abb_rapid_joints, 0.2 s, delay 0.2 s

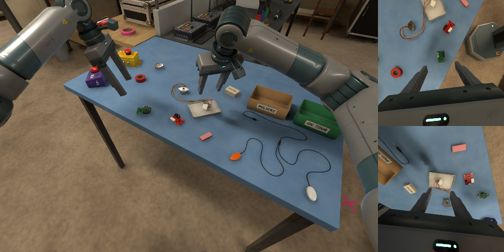R joints 79 32 -64 108 -114 100 -122, 670 -139 141, 38 6 -92, -16 99 0, 60. L joints 81 29 -61 72 -92 101 -52, 728 176 142, -2 -29 -96, -100 6 0, 90. Torso joints 687. Camera 136 -8 531, 67 -7 -74, -10 -99 0
T_ROB_R: MoveAbsJ [78.5,32.5,-64.2,108.0,-114.1,100.3,-122.4], vmax, fine, tool0;
T_ROB_R: g_MoveTo 60.0;
T_ROB_L: MoveAbsJ [81.5,28.7,-60.6,71.6,-92.1,101.1,-51.8], vmax, fine, tool0;
T_ROB_L: g_MoveTo 90.2;
Set_torso [687.3];

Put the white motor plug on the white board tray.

T_ROB_R: MoveAbsJ [80.0,32.7,-64.0,108.3,-112.3,101.2,-122.0], vmax, fine, tool0;
